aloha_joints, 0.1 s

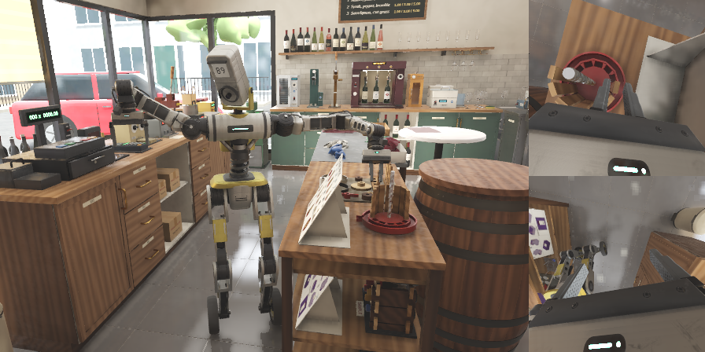R joints 19 122 -5 102 123 -98 8, 303 -453 376, 0 0 -100, 0 -100 0, 110. L joints 54 92 -56 90 -76 59 -26, 452 512 200, 49 -18 -85, -34 -94 0, 24. Torso joints 426. Base. Camera 1791 -193 645, -94 17 -28, 18 98 -2
[0.946, 1.605, -0.972, 1.569, -1.324, 1.035, -0.448, 0.22, 0.325, 2.122, -0.079, 1.785, 2.148, -1.714, 0.142, 1.00, 0.426, 0.000, 0.000, 0.000]

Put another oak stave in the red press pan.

[0.988, 1.663, -0.900, 1.596, -1.381, 1.123, -0.268, 0.22, 0.326, 2.123, -0.079, 1.785, 2.148, -1.714, 0.143, 1.00, 0.426, 0.000, 0.000, 0.000]
